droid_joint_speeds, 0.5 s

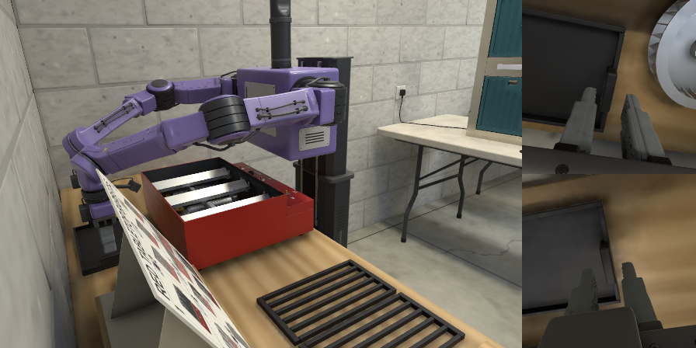R joints 92 21 66 57 -51 -85 55, 631 -168 65, 0 0 -100, 7 -100 0, 28. L joints 92 13 66 57 -51 -84 69, 615 91 65, 1 0 -100, -6 100 0, 28. Torso joints 691. Base. Camera 622 955 505, -43 -84 -33, -88 47 -4

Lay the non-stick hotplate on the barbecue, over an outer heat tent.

[-0.09, -0.04, -0.03, -0.07, -0.05, 0.11, -0.06, 0.70, -0.13, -0.03, 0.06, -0.09, -0.12, 0.05, -0.03, 0.70, 0.007, 0.000, 0.000, 0.000]
